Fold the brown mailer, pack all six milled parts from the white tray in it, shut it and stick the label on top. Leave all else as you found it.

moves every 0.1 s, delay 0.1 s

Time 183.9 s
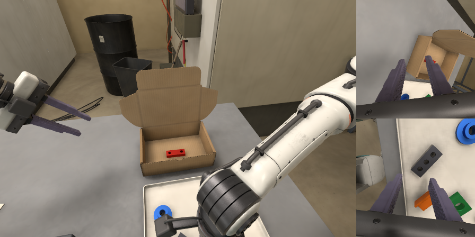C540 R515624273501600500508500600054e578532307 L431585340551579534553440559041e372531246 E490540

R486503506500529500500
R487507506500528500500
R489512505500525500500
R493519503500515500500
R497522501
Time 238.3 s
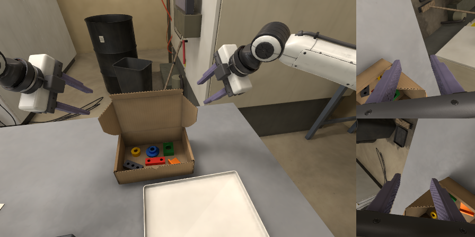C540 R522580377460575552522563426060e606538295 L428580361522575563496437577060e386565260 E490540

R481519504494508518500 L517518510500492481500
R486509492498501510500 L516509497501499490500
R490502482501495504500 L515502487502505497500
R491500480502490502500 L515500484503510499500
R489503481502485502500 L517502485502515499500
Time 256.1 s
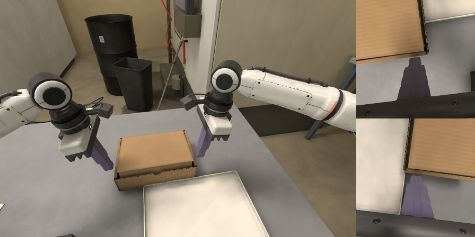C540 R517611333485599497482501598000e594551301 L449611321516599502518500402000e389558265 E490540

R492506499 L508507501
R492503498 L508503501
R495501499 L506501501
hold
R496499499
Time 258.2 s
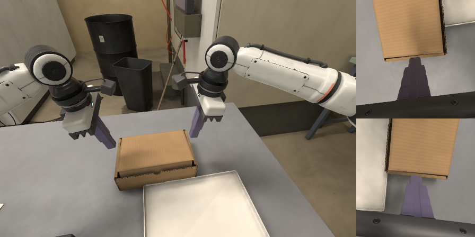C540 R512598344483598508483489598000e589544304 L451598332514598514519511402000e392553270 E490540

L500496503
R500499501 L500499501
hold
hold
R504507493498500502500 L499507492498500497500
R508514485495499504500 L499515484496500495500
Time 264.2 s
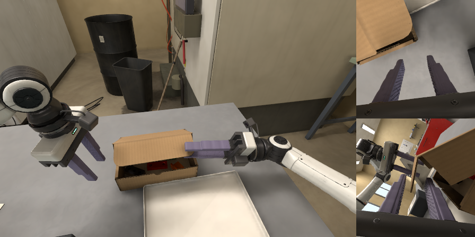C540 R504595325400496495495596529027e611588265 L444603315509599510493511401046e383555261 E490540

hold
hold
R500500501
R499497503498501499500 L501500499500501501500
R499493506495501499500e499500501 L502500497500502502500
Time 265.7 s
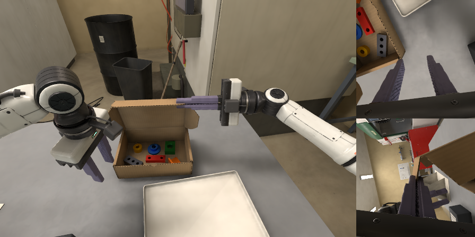C540 R499572354401508509505594465003e606576283 L451604316495599510479508403046e391553268 E490540

R495501525488505493500 L526507525499508510500e539488528
R496505518492504494500 L524511524500508509500
R498507510496502495500 L518519521500507507500
L513526518500505506500
R499508500 L508529514500503504500
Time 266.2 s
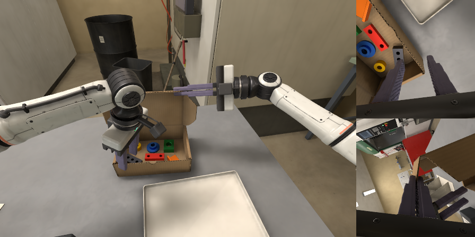C540 R497570364402514512506587452003e600570291 L462610328480598509465502406046e410549282 E490540

L505526511500503503500
L502516506
L500506503
L499501501
hold
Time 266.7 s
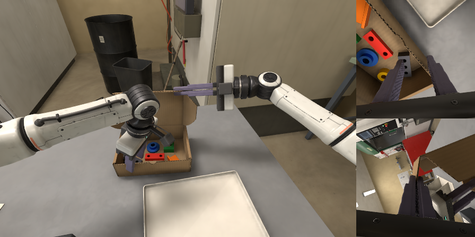C540 R497570364402514513506587452002e600570291 L464619332476597510462500407046e418553284 E490540

L500498500500500500496
L500489499
L500480500
L499482510500503501506
L499490520500505502500
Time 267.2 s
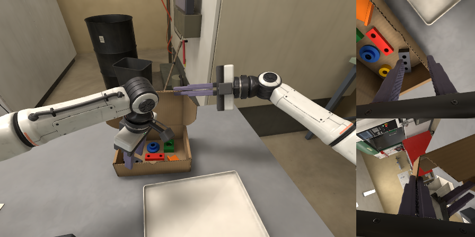C540 R497570364402514513506587452002e600570291 L464613332476597510461500408043e417551284 E490540

L498503523501505502500
L496514520501505501500
L493522513501503501500
L493525507
L494525504
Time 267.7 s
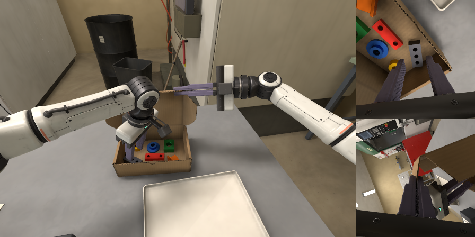C540 R497570364402514513506587452002e600570291 L462618341474596513455500411042e421551286 E490540

L494522503
L494519503
L495517503
L496515503
L497513502
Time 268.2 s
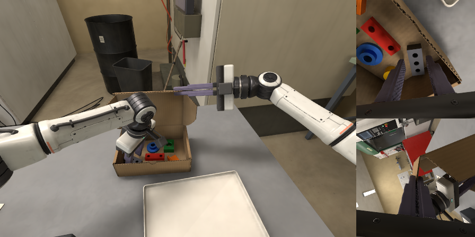C540 R497570364402514513506587452002e600570291 L459629343474596513455500411042e421556284 E490540

L498508501
hold
hold
hold
L500501500500500500460
L500501501500500500460e500496501
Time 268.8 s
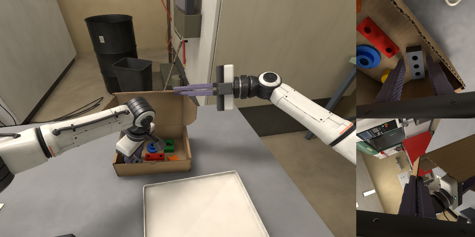C540 R497570364402514513506587452002e600570291 L459632343474596513455500411042e421558284 E490540

L500501501500500500460
L500500501500500500466
hold
hold
L501499501500504500500
L502498501500511500500
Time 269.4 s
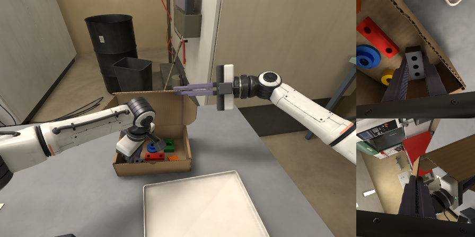C540 R497570364402514513506587452002e600570291 L459632343474596514454500411028e421557284 E490540

L503497502500515500500
L503499502500517500500
L503500502499517500500
L503500501499517500500
L502501501500513499500
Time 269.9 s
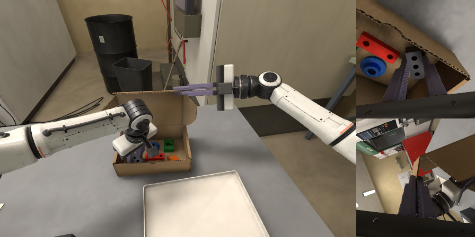C540 R497570364402514513506587452002e600570291 L460631344479596520430500428028e417556283 E490540

L501504501
L500506501500502500500
L500505500
L500504500
hold
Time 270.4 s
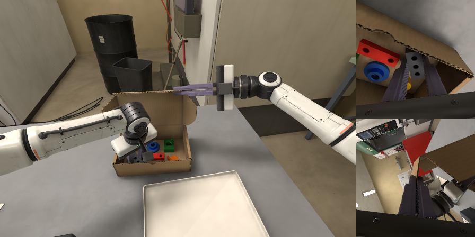C540 R497570364402514513506587452002e600570291 L461632344481596522424500435028e415556283 E490540

hold
R499506503497500498500 L500505500
R498504510496500499500 L500506500
R498505522495500498500
R497507531494500498500e475488520
R497511534494500498500
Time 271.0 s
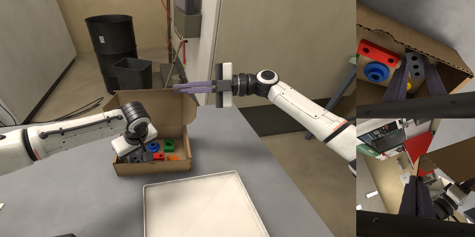C540 R497570369402514513505585448002e596570294 L461632344481596522424500435028e416556283 E490540

R497514533495500497500
R497516528496500497500
R498516522497500497500
R498513514497500497500
R499510507
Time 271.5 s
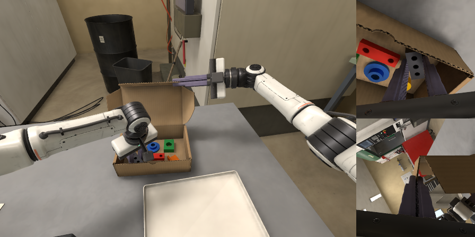C540 R496574385402514511505580441002e577563305 L461632344481596522424500435028e416556283 E490540

R500503495
R501497483501500497500
R502493472502500497500
R502492465e544509480
R502494463502499498500e539505481 L500505500
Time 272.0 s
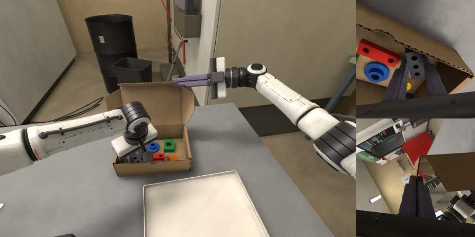C540 R496571381402515512505580441002e585566301 L461632344481596522424500435028e415556283 E490540

R502497466e531503482 L500503500
R501500473502498499500e521502487 L500502500
R501502481502498499500 L500501500
R500502489
hold
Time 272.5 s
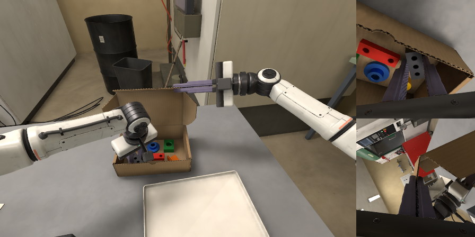C540 R497569366402515514505583444002e600568292 L461632344481596522424500435028e415556283 E490540

hold
hold
R500502498500498499540 L500501500500500500514
R500502498500498499540 L500501500500500500509
R499502498500498499540
R499501499500498499537
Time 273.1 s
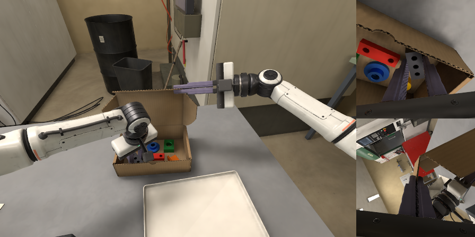C540 R497569365402516514505583444008e601568292 L461632344481596522424500435028e415556283 E490540

R500499500
hold
R502499500 L500498500
R509498499 L502487497
R519497498 L505473494
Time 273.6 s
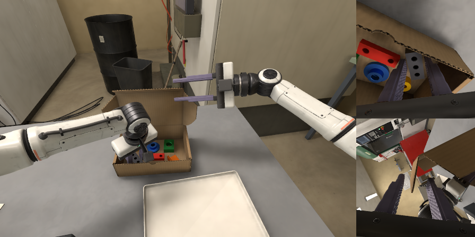C540 R497569364402516512507583444045e601568292 L461632344481596522424500435037e415556282 E490540

R528496496 L506462491
R532496496 L506456488
R531496496 L503457487
R526497496 L499463487e492479499
R515499498 L497479491499499500500
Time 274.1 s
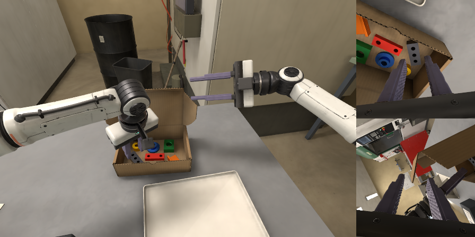C540 R511567363402516512507583444045e608567287 L463612339481596523424501435037e412548283 E490540

hold
L500500500
R500500500
hold
hold
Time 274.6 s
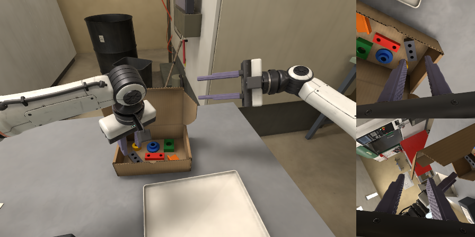C540 R515566362402516512507583444045e610566286 L463606336481596522424500435037e411543282 E490540

R500500500500500500515 L500501500500500500523
hold
hold
hold
hold
hold
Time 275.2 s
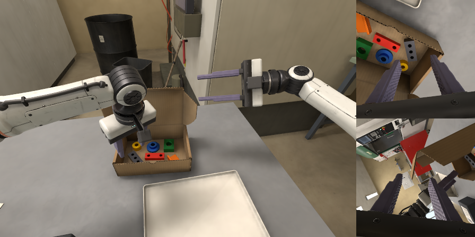C540 R515566362402516512507583444060e610566286 L463606336481596522424500435060e411543283 E490540

R502502501499501498500 L493497499501498498500
R504506503496504494500 L482493499504495494500
R507509504494507490500e511483496 L470489498507492491500
R509512504492510487500 L462487496508489488500
R511512505491512486500 L460484499508487486500
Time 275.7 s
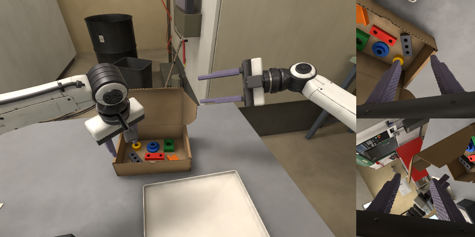C540 R517569363405525516511579440060e613562285 L456604336487596526429510430060e401544277 E490540

R511513505492513486500 L461482504509486485500
R511513505493514487500 L465481512509486483500
R511514505493515487500 L470480521508485481500
R510514506493516488500 L476479529507485480500
R509513508494517489500 L482479534507486481500
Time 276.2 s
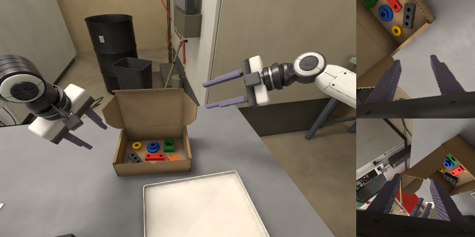C540 R523576366421551533512566426060e618553282 L436594340507591541458540419060e380546259 E490540

R505513511495517489500 L486480537507486481500
R500513515497518490500 L490482539506487480500
R493512520498517492500 L496488540505487479500
R487510524499515493500 L504496541505487479500
R483508518500510495500 L512501534504490481500e509511509
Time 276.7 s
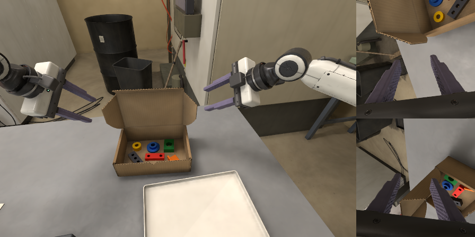C540 R524583373445567550498559419060e614548287 L429584360527579555498557418060e380549258 E490540

R481504504 L520503519504496485500
R484502491502497500500 L522502503504502491500
R486501485502491502500e504499497 L520502491503509496500
R486502483501485502500e506501495 L518502486502515498500
R483503482501479502500e501506498 L521503485502521498500
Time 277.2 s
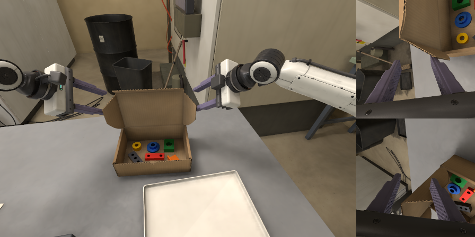C540 R515586374448568552498560420060e608548293 L438585368543568560514560421060e382555259 E490540

R480505482501473502500e496508502 L523505485502526498500
R478505483501470502500 L524505486501530498500
R481509481501469502500 L522509484501532498500
R486515476500468502500 L518515479501532499500
R491518472502471501500 L513518475502529500500
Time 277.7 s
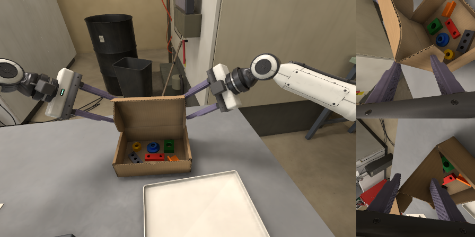C540 R505588364428565523534562429060e605552294 L449588360569564533478562425060e389558265 E490540

R494515471506475500500 L510516473505524501500
R499514474509479499500 L506514474509521502500
R503515480511481500500 L500515480511519502500
R508517487512482500500 L495517486512517502500
R512517491512483501500 L491517490512517501500e501502499
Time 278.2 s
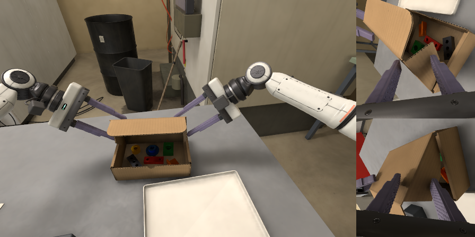C540 R503597351423564496560569459061e601559295 L453596347577564508448569450060e393562268 E490540

R512517493511484501500 L489517491512516501500
R509518493511485501500 L493518492511515501500
R504518493508489500500 L496518492508511501500
R502516493504494500500 L499516492504505500500
R501512494 L500511494
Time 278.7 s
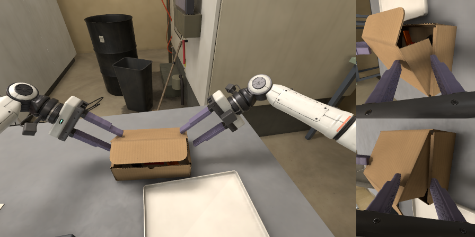C540 R508606347424564488565575491060e601564293 L450606342577564500437576482060e394565267 E490540

L500506497
R500502499
hold
hold
R506496500 L494496500
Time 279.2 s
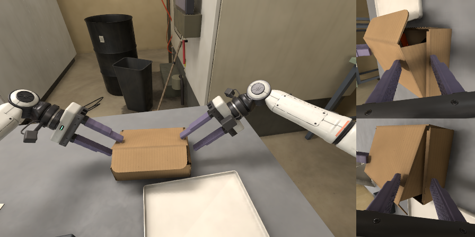C540 R508609345424564487565576493060e602565292 L450609341577564500437576483060e393567266 E490540

R513491501 L487491499
R522483502 L478483498
R526478502502499499500 L474479499498498501500
R519478501514490494500e509481500 L480484505488487502500
R508481500526480488500 L490492512477476502500
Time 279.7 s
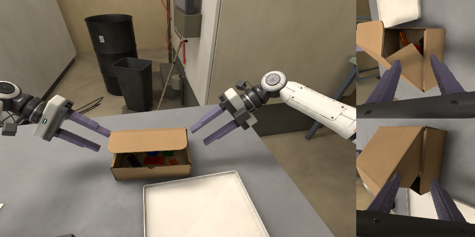C540 R518602346426566488567574497060e606562290 L440602340577564500437575478060e391563265 E490540

R502482500531474484500 L494497516472470502500
R502483499530471483500 L496497517472468502500e500489504
R502482499528469482500 L496497516472466502500
R502482499526468481500 L495496516473465501500
R500482499523467480500 L495496516474466499500
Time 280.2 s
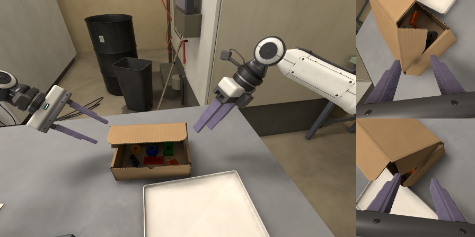C540 R519592345454589499566535567060e604551295 L437599349571569510468544416060e391558267 E490540

R499482499520466479500e477476516 L495497517474465498500
R495481499517465478500e472473517 L495497517474465497500
R489480499515465477500e464472517 L495496516475464496500e501496501
R474480498511468478500 L495497516476464495500e500493503
R459480498508474482500 L496496517476464494500
